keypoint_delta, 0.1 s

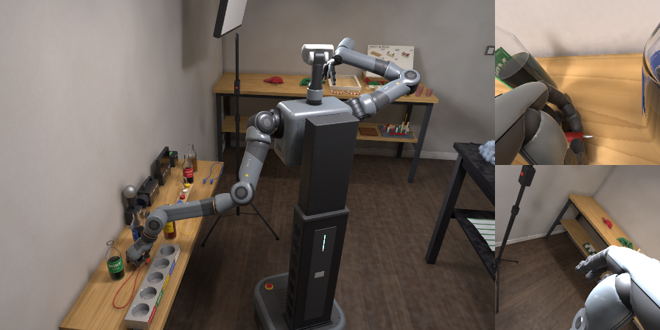R 446 566 1971, 0 100 0, -29 0 96, 96, tips 17 -13 122, 29 106 123, 6 107 125, -18 107 121. L -435 1085 1128, 2 98 22, 79 -15 59, 0, tips 17 -33 107, 25 -55 109, 6 -44 66, -13 -42 59. Base. Camera 1084, 0 49 87, 100 -1 0

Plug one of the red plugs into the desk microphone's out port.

R500500500t500500500 L497500506498500497505499502t501497499i500504498m500499498r500500499 B500500500
